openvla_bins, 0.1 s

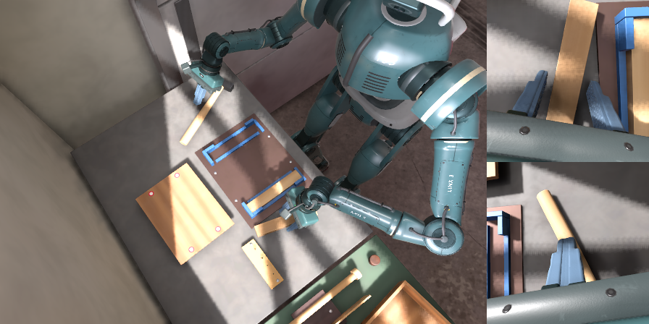R -152 -205 1269, -35 68 64, -70 -65 31, 0. L 135 177 1175, -33 48 81, -33 -86 38, 50. Base. Camera 1185, -5 -39 -92

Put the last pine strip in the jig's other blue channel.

128 128 128 128 128 128 0 128 129 128 128 128 128 117 128 128 128
